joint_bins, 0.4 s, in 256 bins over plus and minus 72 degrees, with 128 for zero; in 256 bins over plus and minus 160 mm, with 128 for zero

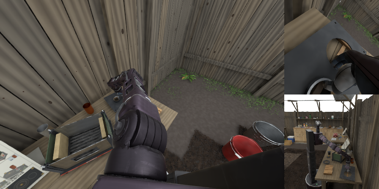R joints 41 76 -80 52 85 -60 114, 294 -631 742, 21 23 -95, -65 -69 -31, 25, tips 13 21 104, 19 60 105, 5 57 104, -8 34 48, -18 34 43. Torso joints 651. Base. Head -85 46. Camera 57 -86 1373, 6 -69 -72, -100 -9 0

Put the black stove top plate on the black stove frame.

128 136 131 136 133 127 125 25 128 128 128 128 127 128 128 129 129 128 129 127 128 129 127 128 128 128 128 128 128
